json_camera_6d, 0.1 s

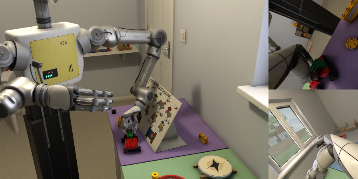R -102 13 791, 85 1 52, 51 16 -84, 104, tips 9 -10 133, 25 112 135, 7 113 135, -11 113 131. L -27 239 1484, 8 98 -17, 99 -6 15, 18, tips 15 -26 134, 16 -72 135, 7 -48 68, -12 -47 60. Base. Camera 879, -4 -92 -40
{"right": {"position": [-0.102, 0.013, 0.791], "rotation": [0.097, -0.987, -0.131, 0.511, 0.162, -0.844], "gripper": 0.104, "thumb": [0.009, -0.010, 0.133], "index": [0.025, 0.112, 0.135], "middle": [0.007, 0.113, 0.135], "ring": [-0.011, 0.113, 0.131]}, "left": {"position": [-0.027, 0.239, 1.484], "rotation": [-0.142, 0.178, 0.974, 0.986, -0.055, 0.154], "gripper": 0.018, "thumb": [0.015, -0.026, 0.134], "index": [0.016, -0.072, 0.135], "middle": [0.007, -0.048, 0.068], "ring": [-0.012, -0.047, 0.060]}, "base": [0.000, 0.000, 0.000]}

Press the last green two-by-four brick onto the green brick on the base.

{"right": {"position": [-0.103, 0.013, 0.791], "rotation": [0.095, -0.987, -0.131, 0.510, 0.161, -0.845], "gripper": 0.104, "thumb": [0.009, -0.010, 0.133], "index": [0.025, 0.112, 0.135], "middle": [0.007, 0.113, 0.135], "ring": [-0.011, 0.113, 0.131]}, "left": {"position": [-0.029, 0.231, 1.483], "rotation": [-0.142, 0.178, 0.974, 0.987, -0.055, 0.154], "gripper": 0.022, "thumb": [0.014, -0.022, 0.133], "index": [0.016, -0.076, 0.135], "middle": [0.007, -0.048, 0.069], "ring": [-0.012, -0.047, 0.060]}, "base": [0.000, 0.000, 0.000]}
